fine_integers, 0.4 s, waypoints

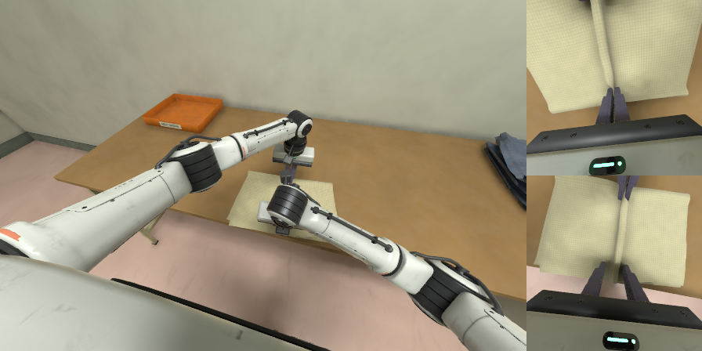R 417 28 824, 34 2 -94, 6 -100 0, 41. L 599 39 819, 4 0 -100, -6 100 0, 5. Base. Head 15 48. Camera 146 20 1344, 65 17 -74, 26 -97 0
41670,2787,82430,-30860,-914,-5460,4062,59947,3941,81912,-926,31025,17,461,0,0,0,2622,8365

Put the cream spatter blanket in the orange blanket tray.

41686,2349,81714,-30845,-914,-5508,3462,59955,3951,81893,-926,31022,17,604,-23,0,0,2600,8364
